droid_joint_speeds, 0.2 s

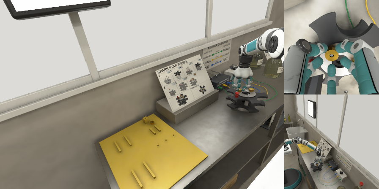R joints 49 55 57 0 68 115, 522 -530 964, 0 1 -100, -96 -27 0, 37, tips 0 -26 147, 25 -8 146, 16 22 146, -16 22 146, -25 -8 146. Torso joints 701. Base. Camera 105 424 1489, 78 -39 -48, -52 -84 -16

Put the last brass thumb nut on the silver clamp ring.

[-0.11, -0.63, 0.89, -0.04, -0.49, -0.39, 0.77, 0.000, 0.000, 0.000, 0.000, 0.000, 0.000, 0.000, 0.000, 0.000, 0.000, 0.000, 0.000, 0.000, 0.000, 0.000, 0.000, 0.000, 0.000, 0.00]
